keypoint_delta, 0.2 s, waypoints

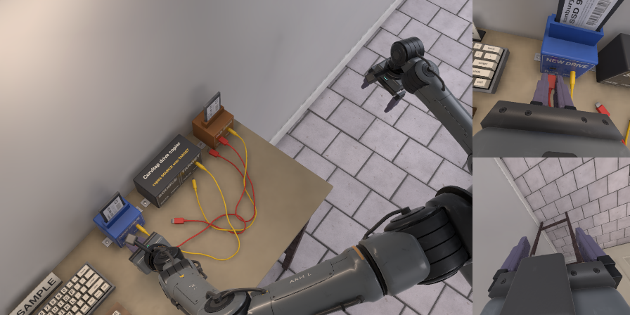R 458 1181 864, -11 99 1, 60 7 -80, 94. L -257 1242 404, -58 67 46, 62 0 78, 16. Base. Camera 2144, 1 88 48, 100 -2 0

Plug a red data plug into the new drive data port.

R500500500 L498499503490500487510500511 B500500500
